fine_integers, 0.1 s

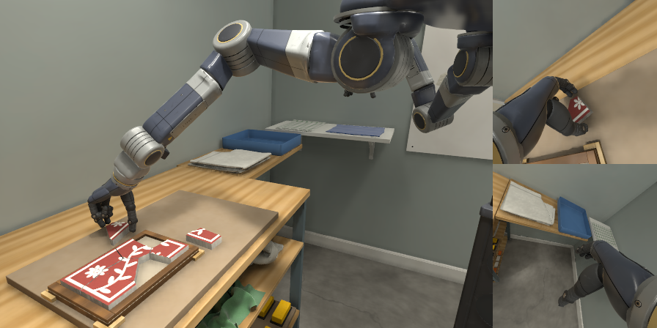R 508 -326 1177, 0 0 -100, 100 0 0, 96, tips 15 -12 123, 21 106 124, 4 106 125, -13 107 122, -28 104 102. L 494 564 899, 0 0 -100, -80 -59 0, 70, tips 15 -4 124, 24 -90 125, 7 -90 125, -10 -40 66, -21 -39 59. Base. Camera -235 653 1253, 81 -51 -29, -54 -84 0
50770,-32592,117692,-22201,-22196,14,9600,1495,-1194,12309,2111,10563,12425,395,10616,12531,-1255,10666,12163,-2815,10435,10224,49361,56383,89945,28036,-14163,5,7045,1477,-429,12431,2376,-8976,12527,651,-8972,12520,-967,-4039,6562,-2148,-3934,5949,0,0,0

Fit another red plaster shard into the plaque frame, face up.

50772,-32575,117699,-22206,-22200,-1,9600,1493,-1192,12310,2112,10562,12425,393,10616,12531,-1256,10666,12164,-2816,10434,10224,49340,56388,89936,28041,-14167,10,7026,1481,-419,12431,2372,-8998,12523,646,-8931,12522,-967,-4039,6573,-2157,-3949,5948,-6,5,1
